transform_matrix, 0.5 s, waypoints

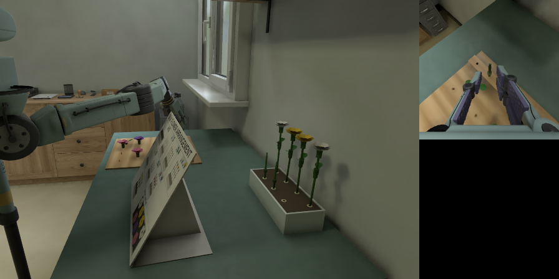R 702 655 115, 40 40 -82, 71 -71 0, 30. Base. Camera 565 -708 465, 20 93 -31, 98 -21 2
matrix: 0.581 0.707 0.403 0.702 0.581 -0.707 0.403 0.655 0.570 0.000 -0.822 0.115; gripper: 0.030
base: 0.000 0.000 0.000

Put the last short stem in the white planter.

matrix: 0.579 0.706 0.407 0.719 0.579 -0.708 0.405 0.671 0.574 0.002 -0.819 0.097
